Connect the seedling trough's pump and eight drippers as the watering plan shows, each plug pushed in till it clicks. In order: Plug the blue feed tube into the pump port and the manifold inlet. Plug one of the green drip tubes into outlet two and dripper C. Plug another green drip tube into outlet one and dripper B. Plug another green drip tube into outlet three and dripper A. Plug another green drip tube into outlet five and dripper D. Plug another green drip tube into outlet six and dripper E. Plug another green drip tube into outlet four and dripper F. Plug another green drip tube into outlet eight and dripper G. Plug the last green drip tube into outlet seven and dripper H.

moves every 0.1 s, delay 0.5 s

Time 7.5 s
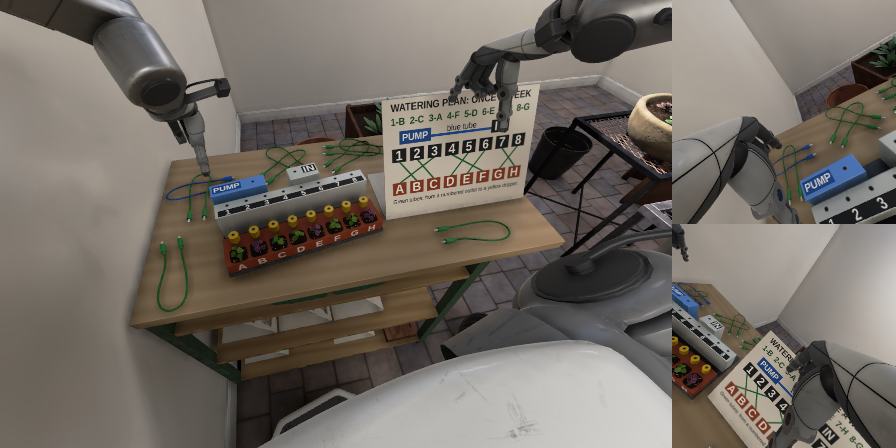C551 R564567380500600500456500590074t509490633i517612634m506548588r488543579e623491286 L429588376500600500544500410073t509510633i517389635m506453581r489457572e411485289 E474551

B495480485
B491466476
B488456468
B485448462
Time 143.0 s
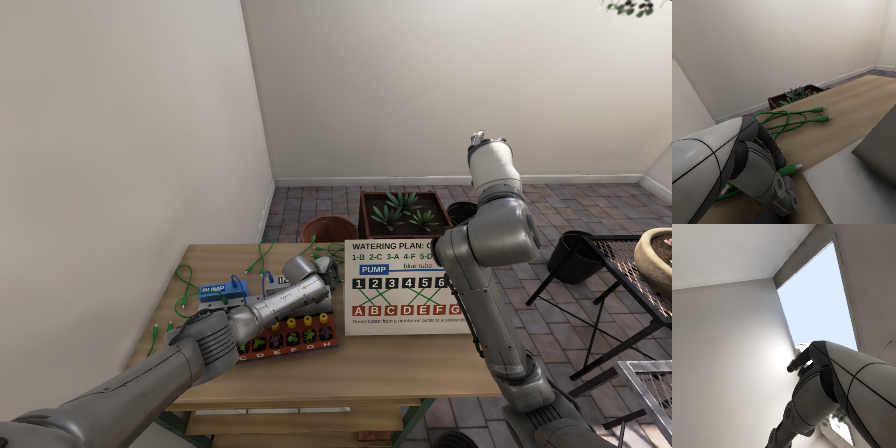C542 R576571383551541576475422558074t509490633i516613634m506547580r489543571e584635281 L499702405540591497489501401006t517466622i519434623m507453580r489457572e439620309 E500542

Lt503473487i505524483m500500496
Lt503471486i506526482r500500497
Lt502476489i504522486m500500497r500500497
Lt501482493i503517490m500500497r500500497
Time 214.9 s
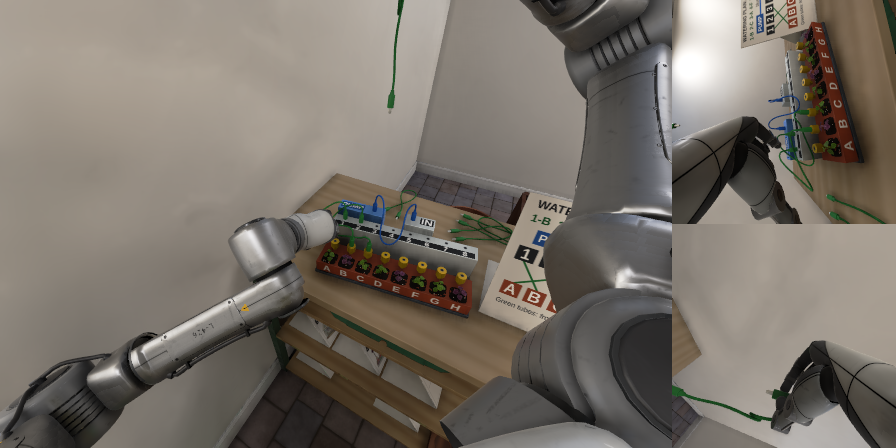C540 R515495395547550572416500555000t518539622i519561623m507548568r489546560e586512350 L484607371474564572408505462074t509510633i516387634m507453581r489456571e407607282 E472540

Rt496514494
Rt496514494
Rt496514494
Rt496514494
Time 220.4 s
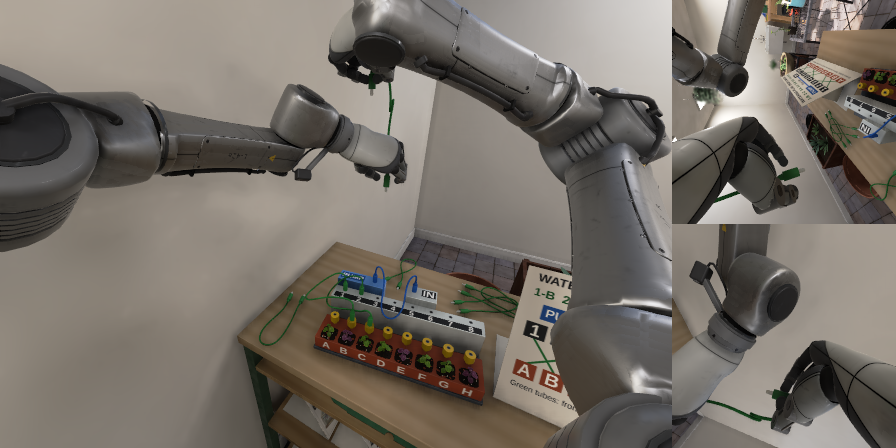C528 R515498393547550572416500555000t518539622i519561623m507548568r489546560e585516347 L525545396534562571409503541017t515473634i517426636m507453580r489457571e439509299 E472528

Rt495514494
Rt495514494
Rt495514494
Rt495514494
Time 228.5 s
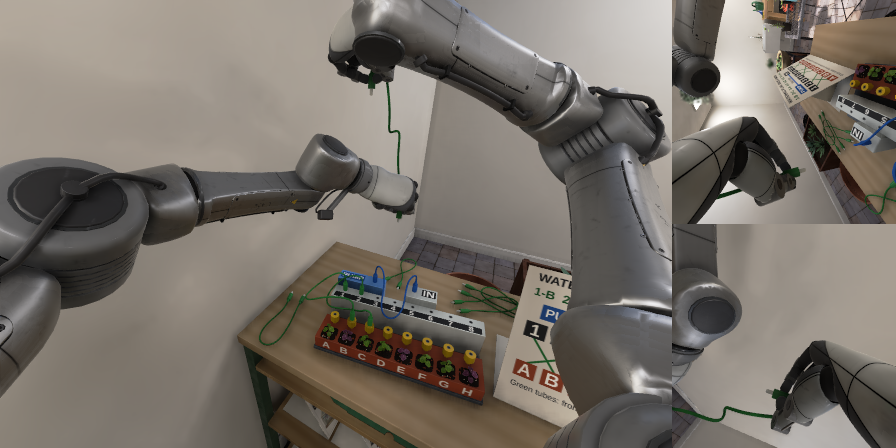C528 R515498393547550572416500555000t518539622i519561623m507548568r489546560e586515347 L534564396534562571409503541000t517461634i517439635m507451568r489453560e441527305 E472528

Rt495514494 Lt503460478
Rt495514495 Lt503460478
Rt495514495 Lt503460478
Rt495514494 Lt503460478
Rt495514494 Lt503460478
Rt495514494 Lt503460478
Rt495514494 Lt503460478
Rt495514494 Lt503460478
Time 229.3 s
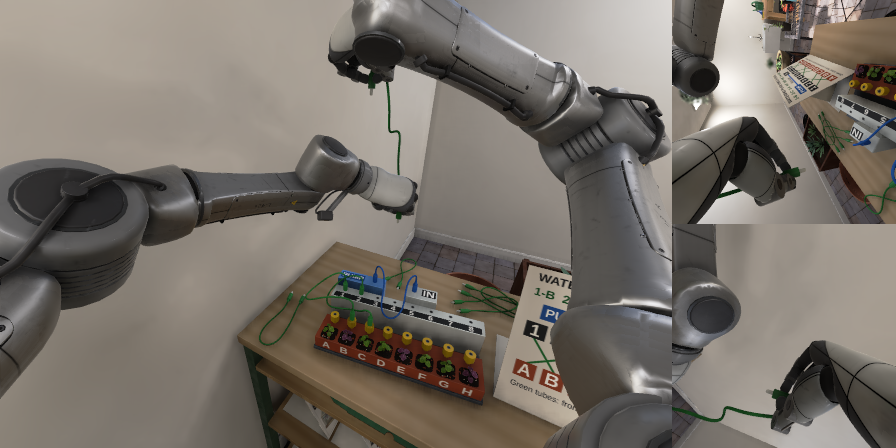C528 R515498393547550572416500555000t518539622i519561623m507548568r489546560e586516347 L534564396534562571409503541000t517461634i517439635m507451568r489453560e441527305 E472528

Rt495514494 Lt503460478
R499504496501501501500t495514494 L500506497501499500500t503460478
R499514494502504502500t495514494 L501516494502497500500t503460478
R498526495503507502500t495514494 L501527492503495499500t503460478
R498537498503510502500t495517493i503485492e500513505 L500534491503494499500t503460478
R498544505503512501500t496520491i504482490e501509503 L498538491502493499500t503460478
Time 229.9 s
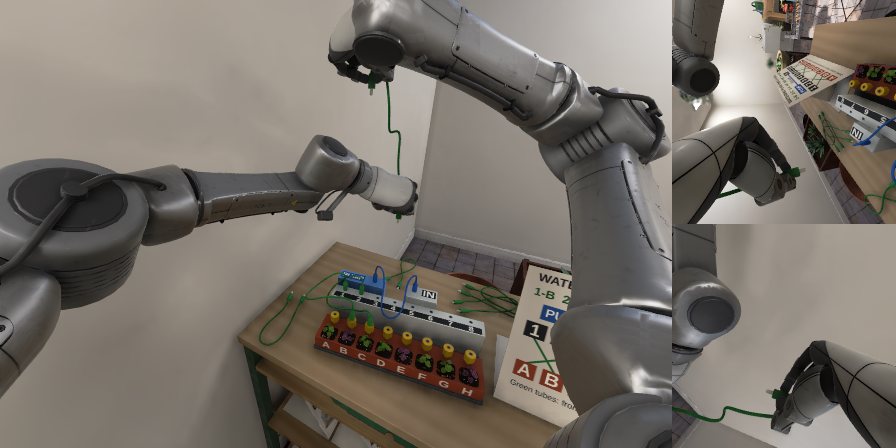C528 R515498393547550572416500555000t518539622i519561623m507548568r489546560e585516347 L534564396534562571409503541000t517461634i517439635m507451568r489453560e441527305 E472528

R500547512502512500500t497522490i504480488e499512505 L495539491502492499500t503460478
R501547518501510499500t497525488i504478486e499517507 L493537491502491499500t503460478
R501547522501507498500t498528486i505476484 L493534490501491500500t503460478
R501546525500503497500t498529485i504475483 L493532488501491500500t503460478
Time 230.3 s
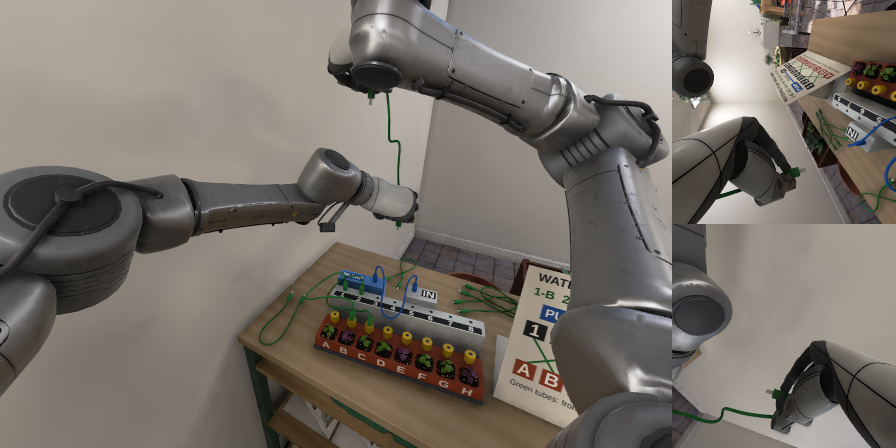C528 R514504392550550571419497559000t518539622i519561623m507548568r489546560e586518348 L534570395531560574407502537000t517461634i517439635m507451568r489453560e437529306 E472528

R501545526500500497500t498526487i504477486 L492530485502491499500t503460478
R501545525500498497500t497522489i503481489 L492529484503492499500t503460478
R500545524500495498500t497525487i503479487 L492528484504492499500t503460478
R500545522500493498500t498528485i505476484 L493528486504492499500t503460478
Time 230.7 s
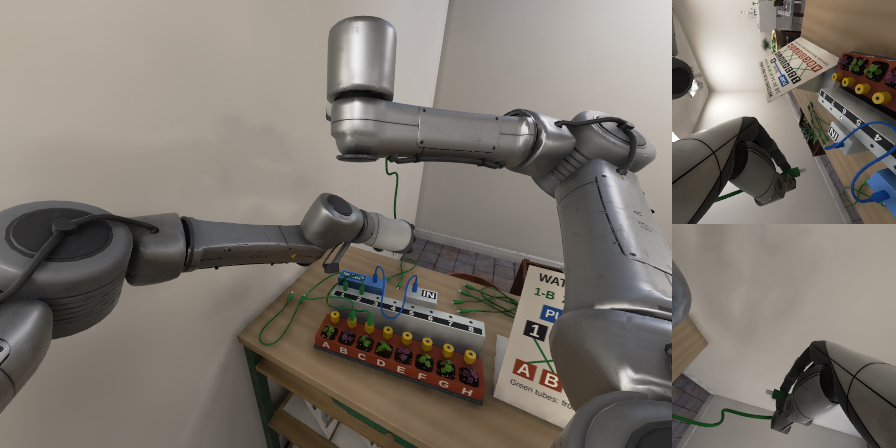C528 R515523396560548564430494571000t518539622i520561623m507548568r489546560e586523350 L533586392523557579404503526000t517461634i517439635m507451568r489453560e432538307 E472528

R501544520500491498500t499529484i505475483 L494529488504493499500t503460478
R500540516500489499500t498529484 L496527496504495499500t503460478
R500536512500489500500t499529484 L498524505503496500500t503460478
R500528508501491500500t498529484 L500520515502497500500t503460478
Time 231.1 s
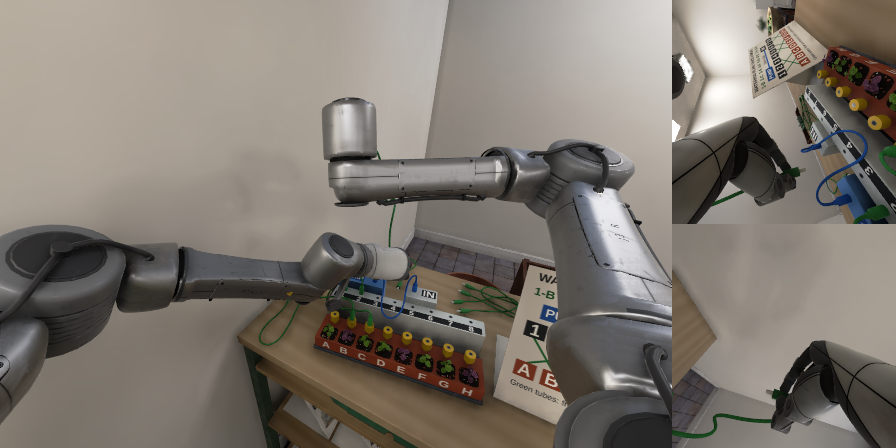C528 R516542407564545562431497572000t518539622i519560623m507548568r489546560e587532352 L529599387514555582401503514000t517461634i517439635m507451568r489453560e427545307 E472528

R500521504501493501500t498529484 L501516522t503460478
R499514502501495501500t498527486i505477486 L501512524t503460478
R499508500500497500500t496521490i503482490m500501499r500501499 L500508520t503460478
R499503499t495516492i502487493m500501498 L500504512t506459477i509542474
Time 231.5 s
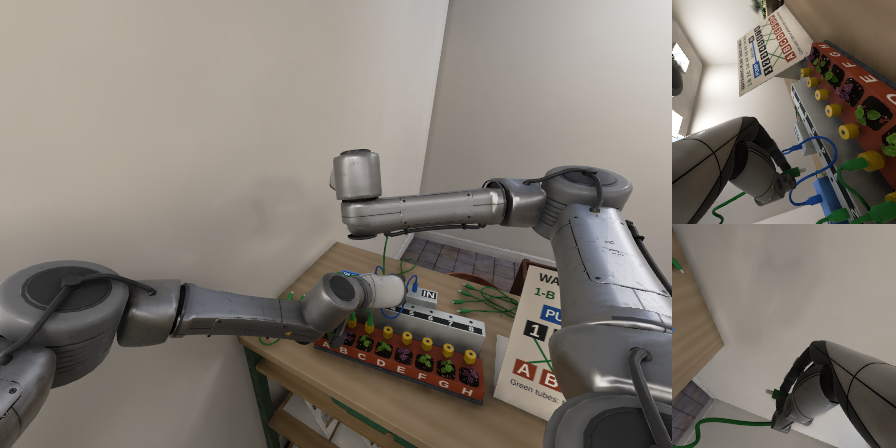C528 R515561416557544569423499564000t518539622i520560623m507548568r489546560e592541351 L527611384506550586400504505000t517461634i517439635m507451568r489453560e425556306 E472528

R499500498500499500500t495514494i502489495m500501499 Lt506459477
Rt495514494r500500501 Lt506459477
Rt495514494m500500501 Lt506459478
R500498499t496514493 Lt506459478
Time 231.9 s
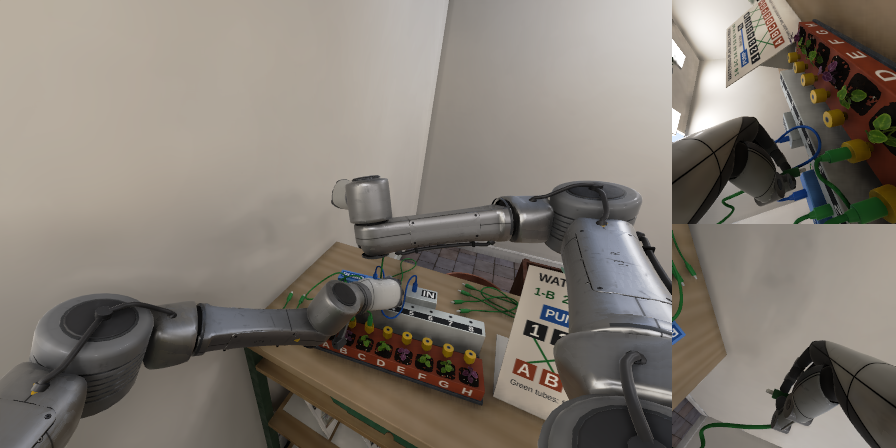C528 R515571420550544575417498556000t518539622i519560623m507548568r489546560e596546349 L527619392504549587400504502000t517461634i517439635m507451568r489453560e430567306 E472528

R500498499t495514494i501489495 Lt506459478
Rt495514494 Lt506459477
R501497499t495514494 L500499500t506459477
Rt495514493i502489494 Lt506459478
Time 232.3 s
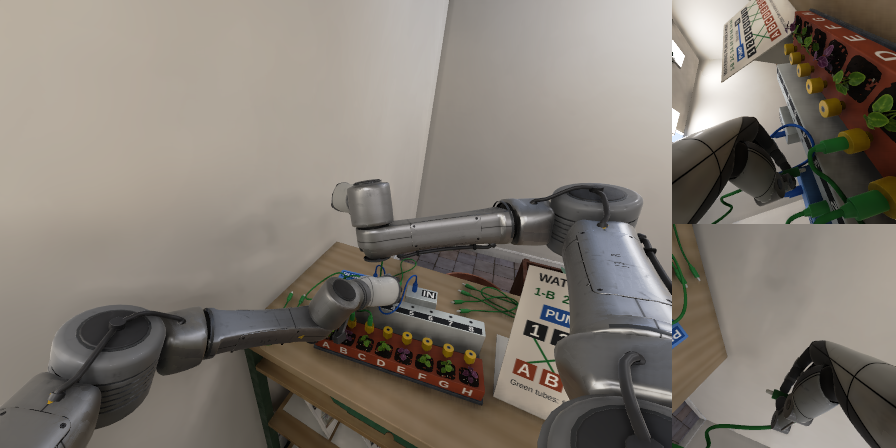C528 R515572420549544575417498555000t518539622i520561623m507549566r489547559e597546349 L527620396504549587400504502000t517461633i518439635m507451568r489453560e432570305 E472528

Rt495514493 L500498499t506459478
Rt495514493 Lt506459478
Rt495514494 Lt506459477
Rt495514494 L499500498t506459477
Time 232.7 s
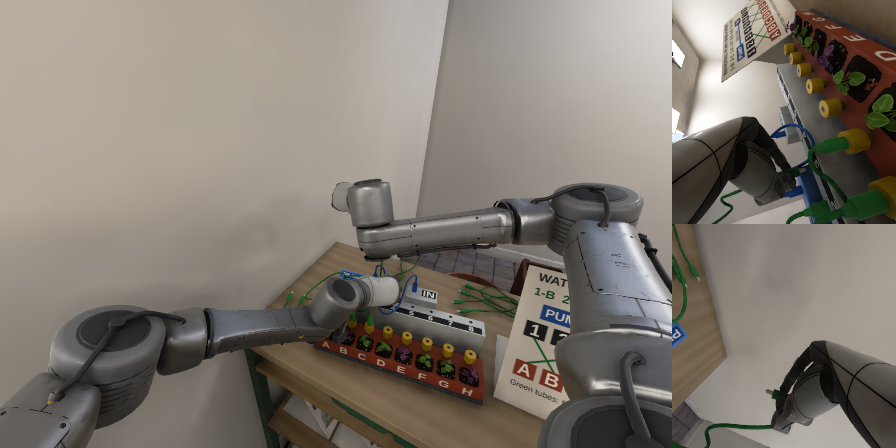C528 R515572420549544575416498555000t518539622i519561623m507549567r489547560e597546349 L527620396504549587400504502000t517461634i518439635m507451568r489453560e432570305 E472528

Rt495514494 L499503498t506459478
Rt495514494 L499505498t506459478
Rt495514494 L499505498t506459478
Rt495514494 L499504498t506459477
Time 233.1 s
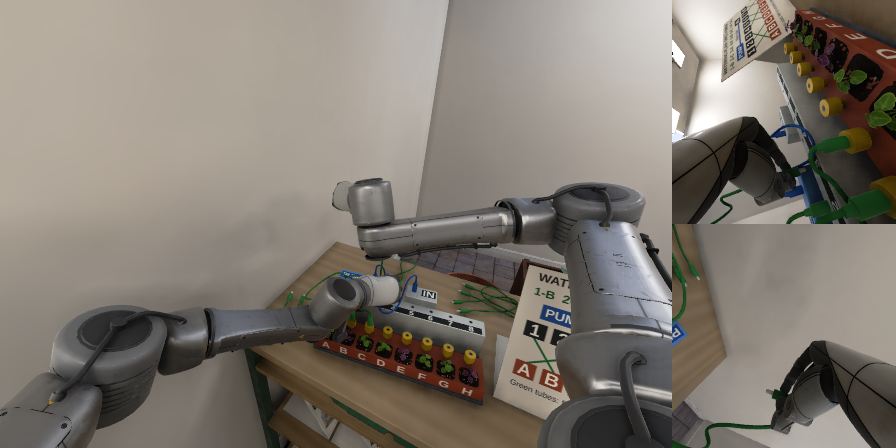C528 R515572420549544575417498555000t518539622i519560623m507549567r489547560e597546348 L527620396504549587400504502000t517461634i518439635m507451568r489453560e432570306 E472528

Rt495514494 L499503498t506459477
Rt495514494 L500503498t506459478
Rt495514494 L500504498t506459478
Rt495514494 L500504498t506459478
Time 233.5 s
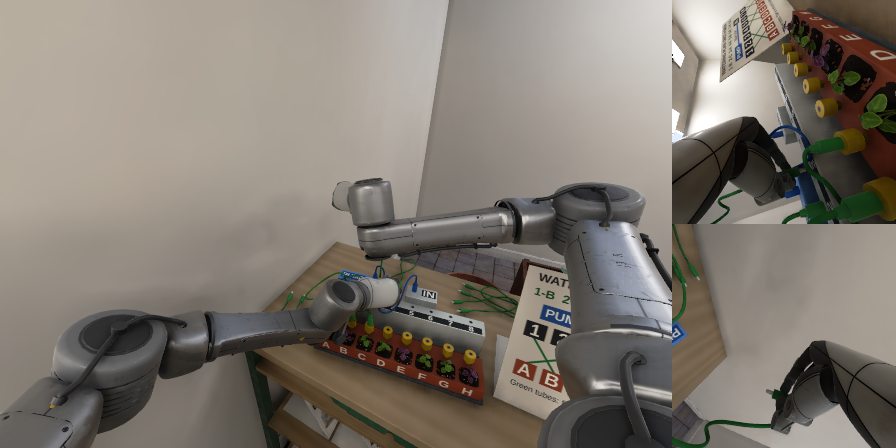C528 R515572420549544575417498555000t518539622i519560623m507549567r489547560e597546348 L527622396504549587400504502000t517461634i518439635m507451568r489453560e432572305 E472528

Rt495514494 Lt505459478
Rt495514494 Lt505459478
Rt495514494 Lt505459478
Rt495514494 Lt505459478
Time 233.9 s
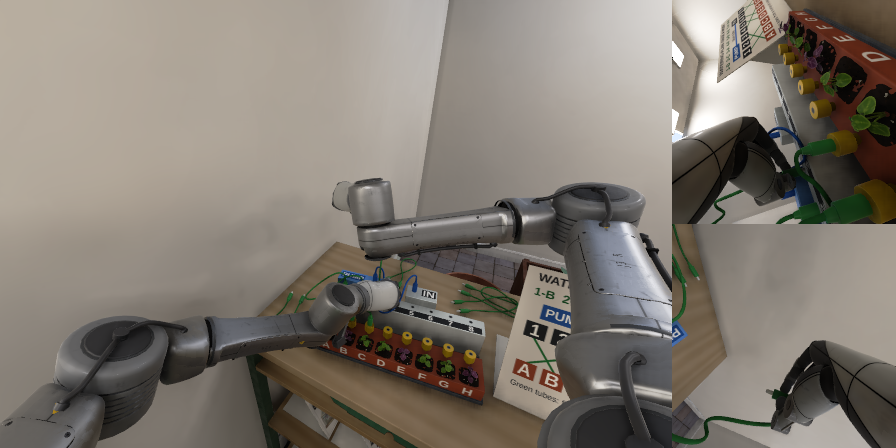C528 R515572420549544575417498555000t518539622i519560623m507549567r489547560e597546348 L527624396504549587400504502000t517461634i517439635m507451568r489453560e432574305 E472528

Rt495514494 L500501499t505459478
Rt495514494 L500503499t505459478
Rt495514494 L500505499t505459477
Rt496514494 L500505498t505459477
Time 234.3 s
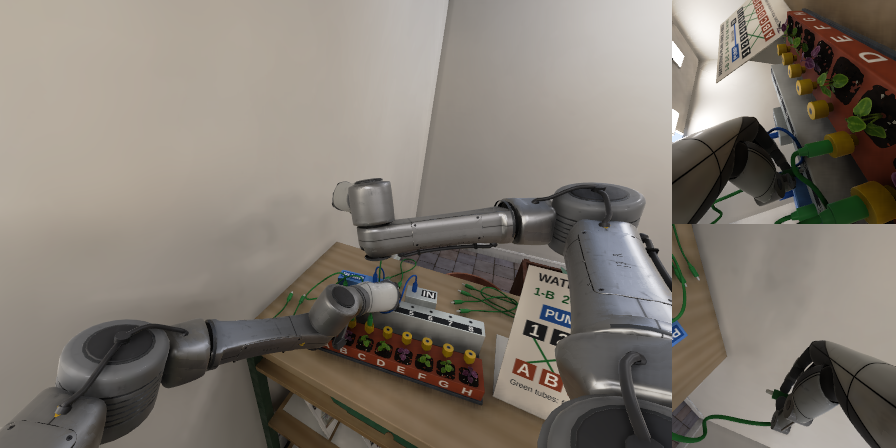C528 R515572420549544575417498555000t518539622i519560623m507549567r489547560e597546349 L527624396504549587400504502000t517461634i517439635m507451568r489453560e432575305 E472528

Rt496514494 L500506498t505459478
Rt496514494 L500508499t505459478
Rt496514494 L499509499t505459478
Rt496514494 Lt505459477
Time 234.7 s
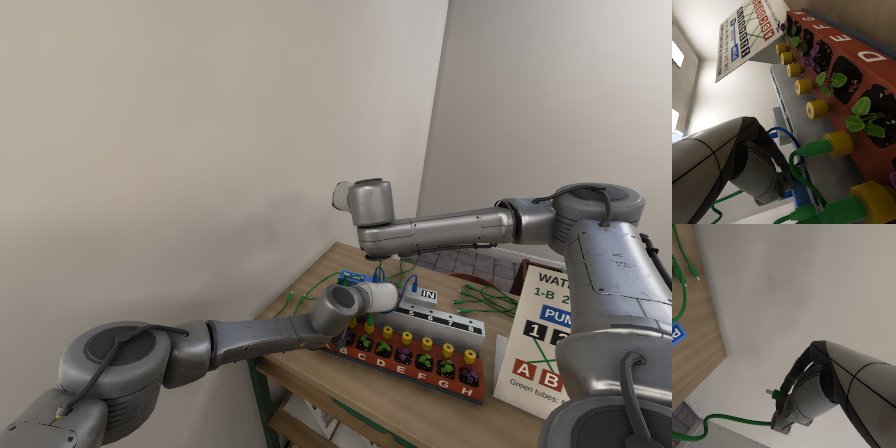C528 R515572420549544575417498555000t518539622i519560623m507549567r489547560e597546349 L527625396504549587400504502000t517461634i517439635m507451568r489453560e432576305 E472528

Rt496514494 Lt505459477
Rt496514494 Lt505459478
Rt496514494 Lt505459478
Rt496514494 Lt505460478i509542475
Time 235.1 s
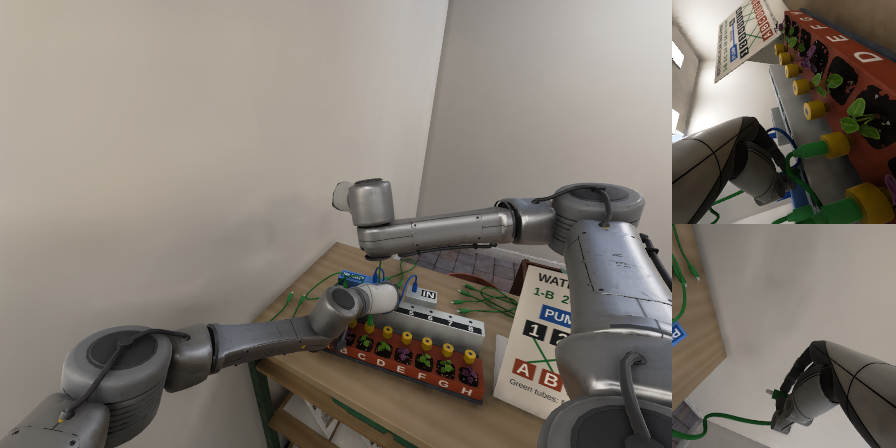C528 R515572420549544575417498555000t518539622i519560623m507549567r489547560e597546349 L527626397504548587400504502000t517461634i517439635m507451567r489453560e433577305 E472528

Rt496515494 L500503499t503472487i506529485m500500502r500502503
Rt496515494 L500502499t500495497i502506496m500502508r500501505
Rt496514493 L499501499t498509501i499490500m500503509r500503508
Rt496514493 L499500498t498510501i499488500m500501509r500501506
Rt496514493 Lt498511501i498488501r500501505
Rt496515494 L500498498t499505500i498490501r500501503
Rt496515494i502490495 Lt500501500m499500502
Rt496515494 L500497497t500499500i500497500r500500501
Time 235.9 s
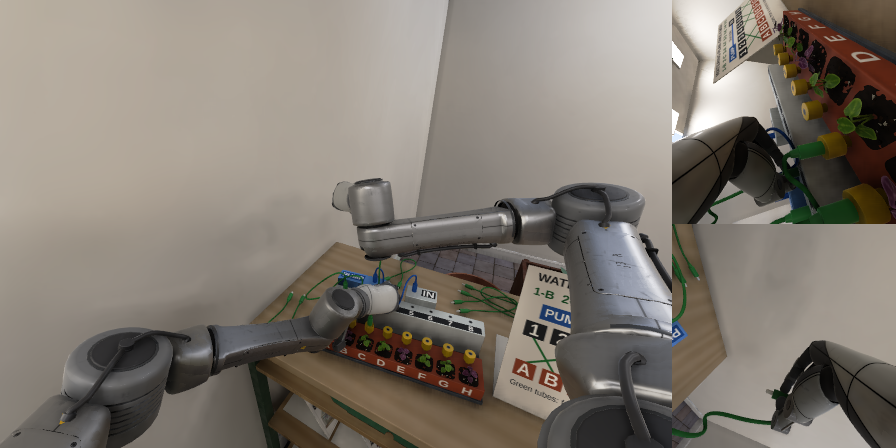C528 R515572420549544575417498555000t518539622i519560623m507549567r489547560e597546349 L527626397504548587400504502000t517462633i517438635m507452570r489455563e433578304 E472528

Rt496515493 L500491490i500499500
Rt496514493 L499484481t500499500i500501500
Rt496514493 L498476471i500503500
Rt496514494 L497471464i500504500e483457505
